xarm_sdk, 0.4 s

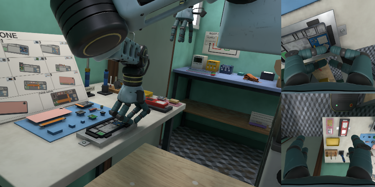R 355 -270 1122, 0 0 -100, 0 100 0, 112, tips 19 -66 131, 19 66 131, -19 66 131, -19 -66 131. L 331 128 840, -1 -4 -100, -30 -95 4, 6, tips 19 11 108, 19 -11 108, -19 -10 108, -19 10 108. Base. Camera -9 659 1119, 49 -83 -26, -84 -53 11
right.set_servo_cartesian([355.1, -270.4, 1122.2, 179.9, -0.1, -180.0])
right.set_gripper_position(850)
right.move_thumb(18.6, -65.8, 131.2)
right.move_index(18.6, 65.7, 131.2)
right.move_middle(-18.6, 65.7, 131.2)
right.move_ring(-18.6, -65.7, 131.2)
left.set_servo_cartesian([330.6, 127.7, 840.2, 177.8, 0.1, -17.5])
left.set_gripper_position(45)
left.move_thumb(18.6, 11.4, 108.2)
left.move_index(18.6, -10.6, 107.5)
left.move_middle(-18.6, -10.3, 107.6)
left.move_ring(-18.6, 10.2, 107.6)
base.move(0.0, 0.0, 0.0)

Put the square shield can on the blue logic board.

right.set_servo_cartesian([355.0, -270.3, 1122.2, 179.9, -0.1, -180.0])
left.set_servo_cartesian([333.4, 138.4, 839.8, 180.0, 0.0, -35.5])
left.set_gripper_position(51)
left.move_thumb(18.6, 11.3, 108.8)
left.move_index(18.6, -11.7, 109.2)
left.move_middle(-18.6, -11.3, 109.3)
left.move_ring(-18.6, 11.2, 109.3)
base.move(-0.2, -0.1, 0.0)
